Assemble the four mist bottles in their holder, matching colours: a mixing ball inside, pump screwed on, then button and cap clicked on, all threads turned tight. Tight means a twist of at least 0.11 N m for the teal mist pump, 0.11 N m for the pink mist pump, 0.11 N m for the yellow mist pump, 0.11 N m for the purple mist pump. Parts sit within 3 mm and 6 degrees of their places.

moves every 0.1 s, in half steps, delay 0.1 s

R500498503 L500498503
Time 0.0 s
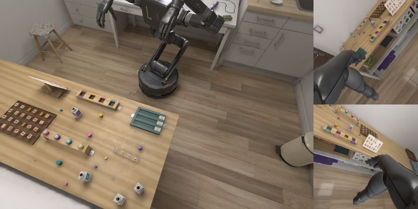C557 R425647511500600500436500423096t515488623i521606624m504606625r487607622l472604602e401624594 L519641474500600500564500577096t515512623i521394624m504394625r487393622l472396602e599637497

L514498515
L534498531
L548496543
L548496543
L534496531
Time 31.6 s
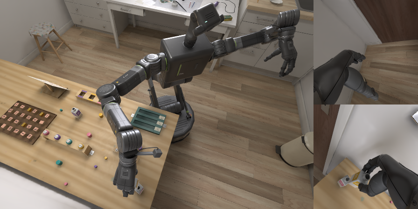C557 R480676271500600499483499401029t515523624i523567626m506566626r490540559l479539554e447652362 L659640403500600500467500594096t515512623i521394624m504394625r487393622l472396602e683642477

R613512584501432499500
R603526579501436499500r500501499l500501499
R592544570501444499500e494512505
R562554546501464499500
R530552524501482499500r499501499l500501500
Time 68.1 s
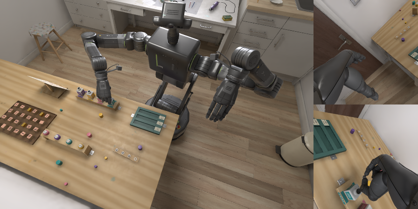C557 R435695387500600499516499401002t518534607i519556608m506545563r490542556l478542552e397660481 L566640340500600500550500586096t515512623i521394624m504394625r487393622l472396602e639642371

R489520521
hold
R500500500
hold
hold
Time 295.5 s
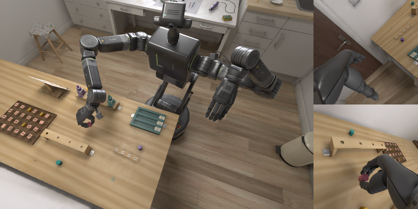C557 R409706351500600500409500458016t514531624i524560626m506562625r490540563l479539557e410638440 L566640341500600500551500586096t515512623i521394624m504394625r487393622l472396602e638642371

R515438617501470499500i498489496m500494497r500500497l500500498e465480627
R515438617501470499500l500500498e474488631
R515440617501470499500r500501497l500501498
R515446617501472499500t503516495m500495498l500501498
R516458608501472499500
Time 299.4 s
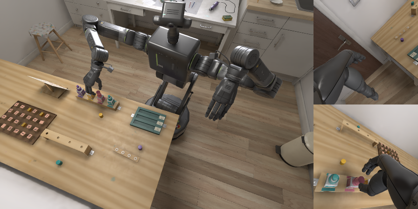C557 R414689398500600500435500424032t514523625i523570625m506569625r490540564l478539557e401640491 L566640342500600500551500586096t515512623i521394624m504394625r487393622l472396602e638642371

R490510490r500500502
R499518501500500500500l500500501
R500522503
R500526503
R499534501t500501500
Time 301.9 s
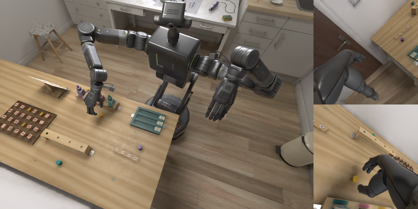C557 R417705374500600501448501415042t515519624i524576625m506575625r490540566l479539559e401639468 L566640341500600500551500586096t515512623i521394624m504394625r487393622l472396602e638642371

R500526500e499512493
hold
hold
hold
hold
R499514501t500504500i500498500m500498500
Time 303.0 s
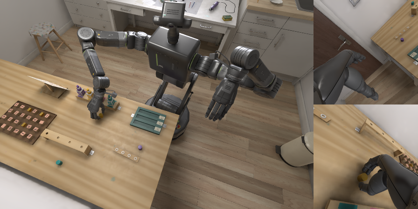C557 R418719373500600500448500414029t515526624i523571625m506569625r490540566l479539559e400645464 L566640341500600500551500586096t515512623i521394624m504394625r487393622l472396602e638642371

Rt500504500i500496500m500495500
Rt500504500i500496500m500495500
Rt500504500i500496500m500495500
R501494501t499504500i500496500m500495500
R501474501t499501500i501500500m500499500
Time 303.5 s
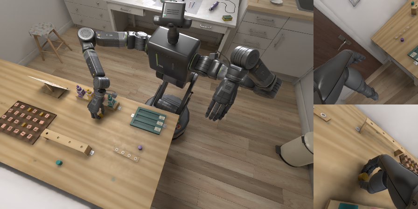C557 R418719373500600500448500414018t516531625i524565625m506562625r490540566l479539559e400646464 L566640341500600500551500586096t515512623i521394624m504394625r487393622l472396602e638642371

R500446503t500506498i500498499m500498499r500500499
R494414508499504501500t501512496i499496499m500496498r500500497l501500497e503462521
R488396519499512501500t502515495i499494498m500493497e506454533
R474396546500526500500i499493498r500500497e504460551
R459410573501542499500i499492498m499492497r500500497l501500497e502476564
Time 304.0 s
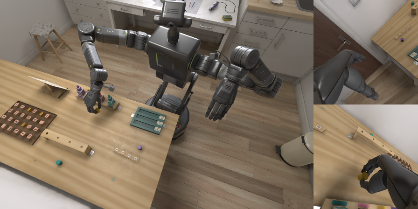C557 R417704375500600499446499416016t515533624i524565625m507562625r490540564l479539557e401639468 L566640341500600500551500586096t515512623i521394624m504394625r487393622l472396602e639642371

R444424593500554500500m499493497e500490576
R440438600500560500500r500500497e503494571
R439454602501562499500r500501497l500500498
R444466595501558499500
R458492572501542501500
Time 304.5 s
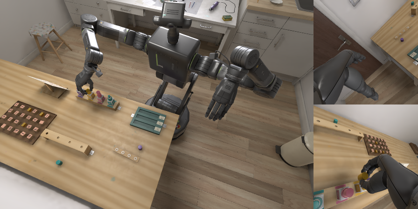C557 R403686398500600499412500452015t516533624i524564625m506561625r490540559l479539554e401637486 L566640342500600500551500586096t515512623i521394624m504394625r487393622l472396602e638642371

R473512544501528501500r500501498l500501499
R488516519
hold
Rr499501499l500501499
hold
hold
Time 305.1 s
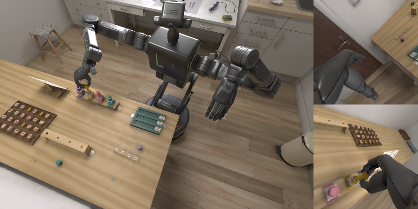C557 R398687406500600500406500467015t516533624i524564625m506561625r490542557l478541552e401640492 L566640342500600500551500586096t515512623i521394624m504394625r487393622l472396602e638642371

R501504501
R501512504499500501500
R501520504
R500522503
R500522500
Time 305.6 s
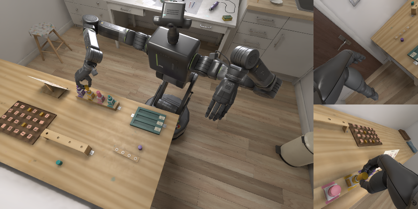C557 R398690407499600499406499467015t516533624i524564625m506561625r490542557l478541551e401641492 L566640342500600500551500586096t515512623i521394624m504394625r487393622l472396602e638642371

R500522500
R500520500
R501516501
hold
R499502501
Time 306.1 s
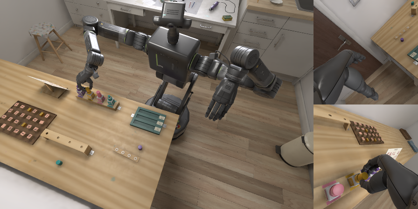C557 R398694407499600499406499467015t516533624i524564625m506561625r490542557l478541551e401643492 L566640342500600500551500586096t515512623i521394624m504394625r487393622l472396602e638642371

hold
hold
hold
Rt500506498i499496499m500497499
Rt500499500i500499500m500499500
Ri500501500m500501500
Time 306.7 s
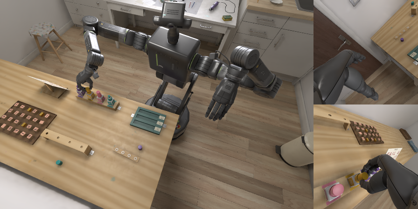C557 R398695407499600499406499467016t516532624i524564625m506561625r490542557l478541551e401643492 L566640342500600500551500586096t515512623i521394624m504394625r487393622l472396602e638642371

Rt500499500i500502500m500502500
Rt500499500i500503500m500503500
Rt500498500i500503500m500503500
Rt500494500i500505500m500507500r500498502l500499502
Ri500503500r500498506l501498505
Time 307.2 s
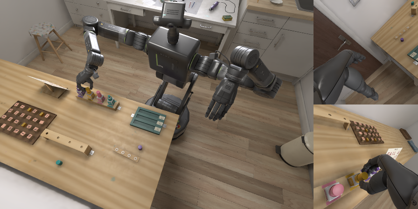C557 R398695407499600499406499467022t516529624i524568625m506564625r490542557l478541551e401643492 L566640342500600500551500586096t515512623i521394624m504394625r487393622l472396602e638642371

Ri500501500
Rt499498500
R500486500r500500502l500500502
R497462500501500499500r500500502e504480499
R485454492503500497500r500500502l500500502
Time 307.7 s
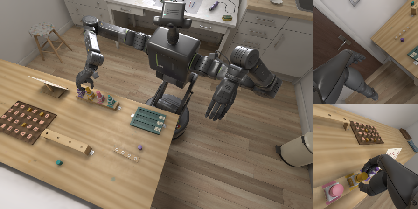C557 R398693407499600499406499467031t515524624i524570625m506570625r490540563l478539557e401643492 L566640342500600500551500586096t515512623i521394624m504394625r487393622l472396602e638642371

R467468485503500494500r500500502
R462492483r500500502l501500502
R475506491500500497500
R493516498
R500520503
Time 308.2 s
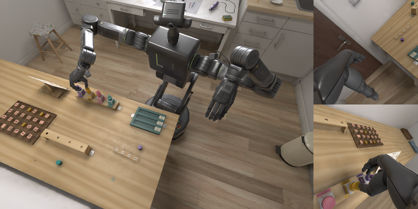C557 R392689404503600501406503467031t515524624i524570625m506570625r490540566l479539560e401640490 L566640341500600500551500586096t515512623i521394624m504394625r487393622l472396602e638642371

R501522501
R500530503
R499534501
R497534503t501498501
R497522503
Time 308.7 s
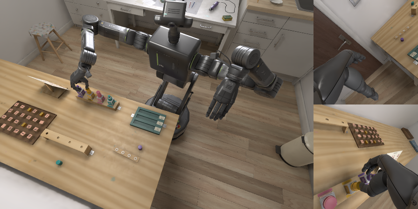C557 R392690404503600499406502467030t513526623i524570625m506570625r490540566l479539560e401641490 L567640342499600500551500586096t515512623i521394624m504394625r487393622l472396602e638642371

R496504504t503497502
R497488503
R499474501t502496502
R501470501t500499500
R501480501t499501499
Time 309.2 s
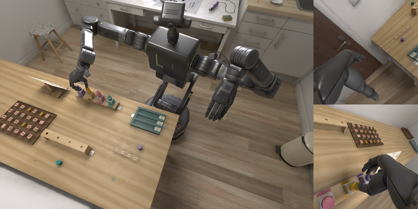C557 R392688404503600501406503467033t516522625i524570625m506570625r490540566l479539560e401640491 L566640341500600500551500586096t515512623i521394624m504394625r487393622l472396602e638642371

R501492501
hold
hold
R513488488500496500500t500497500i500503500m500503500e503482486
R531478471500492500500t500495500i500505500m500506500
R557486447500484500500
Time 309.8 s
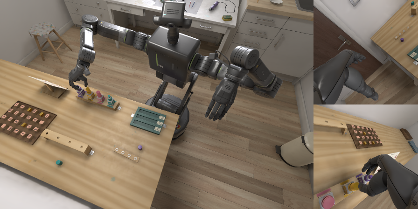C557 R392686403503600501406503467033t515523624i524571625m506570625r490540566l479539560e401639490 L566640342500600500551500586096t515512623i521394624m504394625r487393622l472396602e638642371

R579502427500478500500
R592518414500474500500e508470411
R595522412499474501500e512472407
R597526413499474501500e518478402
R597526413497472500500e524486399
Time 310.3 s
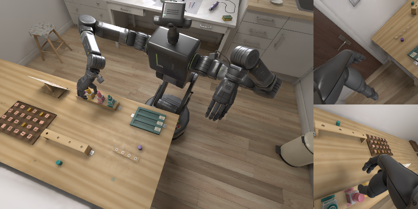C557 R411687386502600501413502450042t515519624i524575625m506576625r490540566l479539560e403631472 L566640341500600500551500586096t515512623i521394624m504394625r487393622l472396602e638642371

R595526412499472499500e529492396
R594524413499474499500e534494401
R594524416497474500500
R595524415497474500500
R595524415499472501500
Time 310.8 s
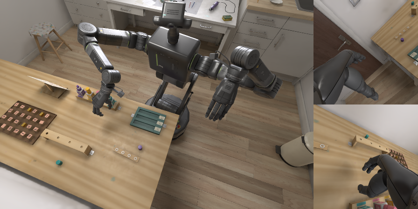C557 R435693363501600501427502432042t515519624i524575625m506576625r490540566l479539560e411629446 L566640341500600500551500586096t515512623i521394624m504394625r487393622l472396602e638642371

R592524414499474501500e557510409
R592524414497474500500
R595524415497474500500
R595526415497472500500e567532422
R592526414499472501500e574532426
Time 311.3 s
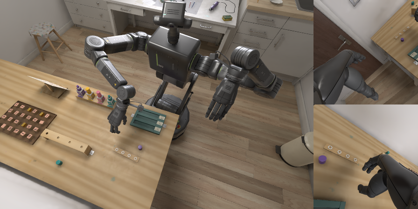C557 R459700341500600501445501417042t515519624i524575625m506576625r490540566l479539560e425633423 L566640341500600500551500586096t515512623i521394624m504394625r487393622l472396602e638642371

R588530418499474501500e576536432
R578536428497478500500e573540441
R554540450499484499500
R527536473497492500500
R509524492
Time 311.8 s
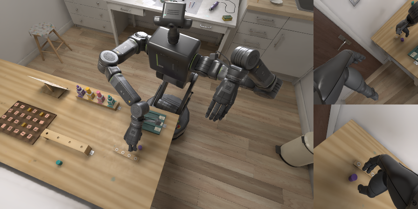C557 R480709322500600501463501407042t515519624i524575625m506576625r490540566l479539560e442642407 L566640341500600500551500586096t515512623i521394624m504394625r487393622l472396602e638642371

hold
hold
R497498503500500500500
hold
hold
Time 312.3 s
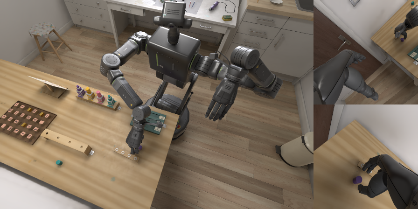C557 R481712320500600500464500407042t515519624i524575625m506576625r490540566l479539560e444645406 L566640341500600500551500586096t515512623i521394624m504394625r487393622l472396602e638642371

R503512506t500505500i500495500m500496500
R508526509
R510532507t500505500i500495500m500496500
R504526504t500504500i500495500m500496500
R500514503t500503500i500495500m500496500
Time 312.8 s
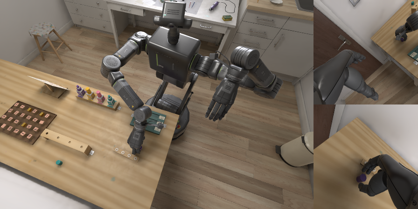C557 R483717321500600500464500407032t515524624i524570625m506571625r490540566l479539560e444647405 L566640341500600500551500586096t515512623i521394624m504394625r487393622l472396602e638642371

Rt500503500i500494500m500496500
Rt500504500i500494500m500496500
Ri500494500m500496500
R500498503t500504500i500494500m500496500
R498494504t500499500i499499500m500496500
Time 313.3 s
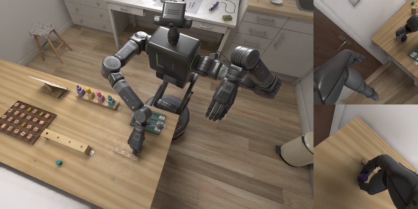C557 R483719321500600500464500407021t515528624i524562626m506565625r490540566l479539560e444648405 L566640341500600500551500586096t515512623i521394624m504394625r487393622l472396602e638642371

R494476508500502500500m500496500
R482454516500504500500m500496500e485466514
R452446542500514500500m500496500e461452531
R424454571500522500500m500495500e434454550
R405462585500528500500m500495500e421460565
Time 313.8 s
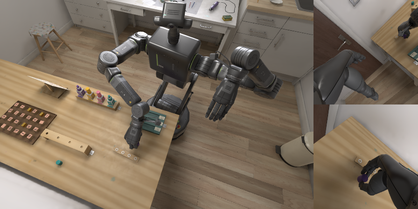C557 R479712324500600500460500408019t515526624i523561626m506560625r490540566l479539560e440643408 L566641341500600500551500586096t515512623i521394624m504394625r487393622l472396602e638642371

R399464591500528500500t500506499i500497499m500499499e425462569
R400466590501528499500t500512497i500494498m500498498r500501498l500500498e431468572
R402468591501530499500t501517496i499492498m500496497r500500497e433474578
R399468591501530499500m500494497r500500497l501500497e439478584
R397466592501530501500i498492498m500493497r500500497l501501497e443480588
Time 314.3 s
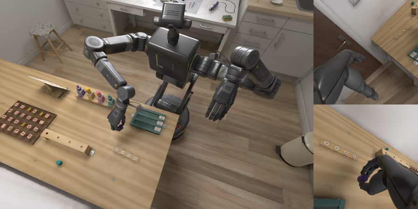C557 R452703348500600499437500422015t515529624i524560626m506559625r490540564l479539558e421634426 L566640341500600500551500586096t515512623i521394624m504394625r487393622l472396602e638642371

R397468592501530501500i498491497r500500497e447484593
R399470591501530501500r500500497l500500498e452488596
R397466589500530500500r500500497l500500498e456490603
R400470592501530499500e462498603
R400468590501528499500i499492497r500501497l500501498e469502602
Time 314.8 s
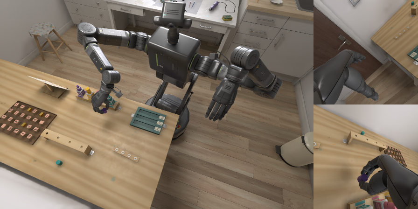C557 R427695370500600499420500441015t515529624i523560626m506558625r490540559l479540554e408630450 L566641341500600500551500586096t515512623i521394624m504394625r487393622l472396602e638642371

R399468591501530501500t501512497i499493498m500494498l500501498e475506602
R400468590501530501500t501514496i499493497m500494497e481512600
R399468591501530501500t501512497i499493498r500501499l500501499e485520598
R400468590501528499500t501514496l500501499e491524593
R400470590501528501500t501512497r500501499e495526589
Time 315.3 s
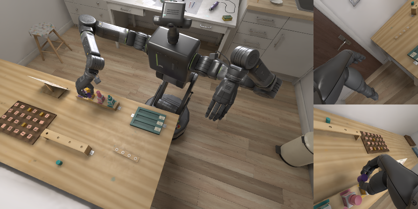C557 R402687393500600500407500463015t515529624i524559626m507558625r490541557l478541552e402633476 L566640341500600500551500586096t515512623i521394624m504394625r487393622l472396602e638642371

R403476587501528501500t501514496r500501499e500526576
R411486580501528501500i498492497
R434504558500520500500
R462520535500512500500t501513497r499501500
R484518515t501512497i499494498m499495498
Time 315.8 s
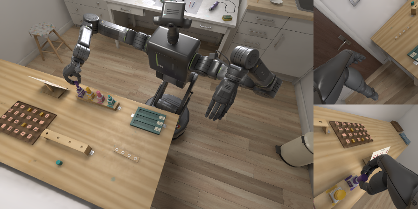C557 R381685411501600499401500483015t515529624i524559625m507558625r490542556l478542551e402640494 L566640342500600500551500586096t515512623i521394624m504394625r487393622l472396602e638642371

R496506504501502501500t501510497m499496498
Ri499495498
hold
hold
R499506501496500501500
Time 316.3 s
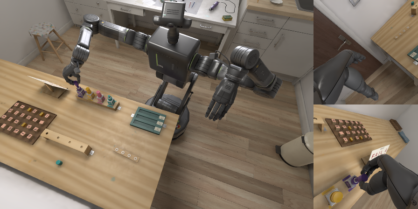C557 R380687412500600500401500484016t515529624i524560625m506558625r489543556l478542551e402642496 L566640342500600500551500586096t515512623i521394624m504394625r487393622l472396602e638642371

R497512500493500501500
R499518501
R499520501
R500522500
R500522500
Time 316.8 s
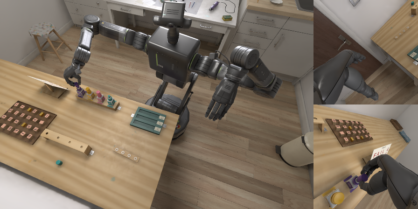C557 R380691412500600497401499484016t515529624i524560625m506558625r489543556l478542551e402644497 L566640342500600500551500586096t515512623i521394624m504394625r487393622l472396602e638642371

R500518500
R501516501
hold
hold
R500500500
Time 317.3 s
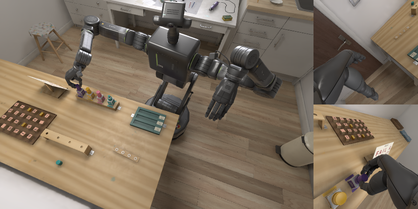C557 R380695412500600497401499484016t515529624i524559625m506558625r489543556l478542551e401645497 L566640342500600500551500586096t515512623i521394624m504394625r487393622l472396602e638642371

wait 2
Rt501505499i499497499m500498499
Rt500501500i500500501m500500501
Rt500499500i500501500m500501500
Rt500499500i500502500m500502500
Rt500498499i500502499m500502499
Rt500497500i500503500m500503500
Rt500495500i500508500m500509500r500498503l501498502
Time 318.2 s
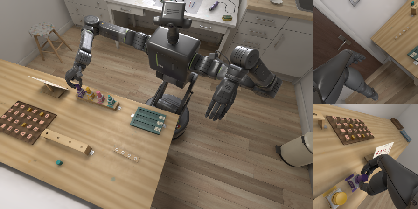C557 R380695412500600497401499484019t515526624i524561625m506560625r489543556l478542551e401645497 L566640342500600500551500586096t515512623i521394624m504394625r487393622l472396602e638642371

Rt500497500r500497504l501497503
Rt500499500r500498507l501498505
Rt500501500m500503501
R500484500r500500504l501500503
R497462500504500499500l500500502
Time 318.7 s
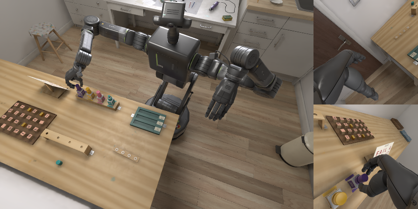C557 R380695412500600497401499484032t515523624i524569625m506569625r490540562l479539555e401645497 L566640342500600500551500586096t515512623i521394624m504394625r487393622l472396602e638642371

R486456497506500497500r500500502l500500502
R469472493506500495500r500500502
R466494493l501500502
R477506496
R493514501e500500500
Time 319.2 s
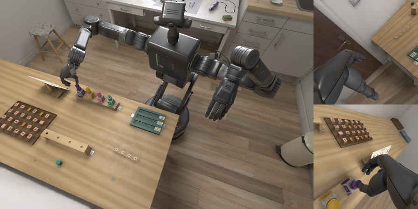C557 R376688411502600500401502484032t515523624i524570625m506570626r490540566l478539559e401643494 L566640342500600500551500586096t515512623i521394624m504394625r487393622l472396602e638642371

R501520501e501496501
R503522500e500500500
R501532501
R498536504501500499500t500499501
hold
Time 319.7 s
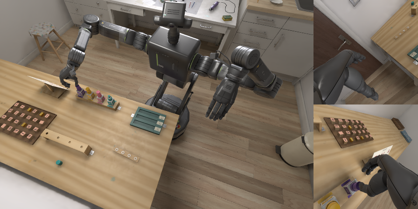C557 R374690411502600499401502484030t514525623i524570625m506570626r490540566l479539560e401642494 L567640342500600500551500586096t515512623i521394624m504394625r487393622l472396602e638642371

R496524504
R496504504t501497502
R496488501t501496502
R499474501t501496502
R501470501
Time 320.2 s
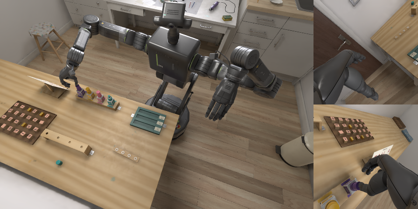C557 R374690411504600500401504484031t515524625i524570625m506570626r490540566l479539560e401642494 L566641342500600500551500586096t515512623i521394624m504394625r487393622l472396602e638642371

R503480503t500501500
R501492501
Rt499502499
hold
R500498500
R501488501500500503500
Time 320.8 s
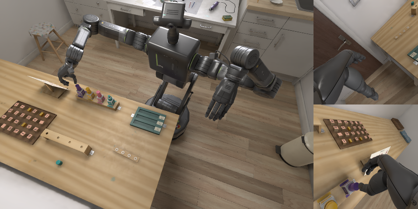C557 R374686411503600500401503484031t515524625i524570625m506570626r490540566l479539560e401642494 L566640342500600500551500586096t515512623i521394624m504394625r487393622l472396602e638642371

R501480501500500506500
hold
hold
R500498500
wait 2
R501498501 B500497503
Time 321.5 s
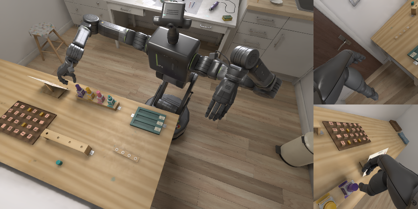C557 R374684411500600500401500484031t515524625i524570625m506570626r490540566l479539560e401641494 L566640342500600500551500586096t515512623i521394624m504394625r487393622l472396602e638642371

B500489514
B500477529
B500464543
B500454554
B500446564
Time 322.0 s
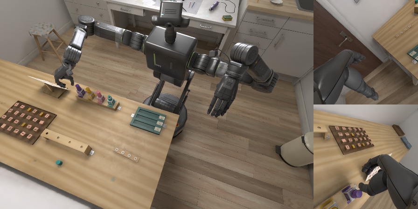C557 R372683403500600500403500477031t515524625i524570625m506570626r490540566l479539560e392641489 L568641348499600500544500590096t515512623i521394624m504394625r487393622l472396602e637642383

B501442570
B502439573
B502439575
B501443570
B501448564
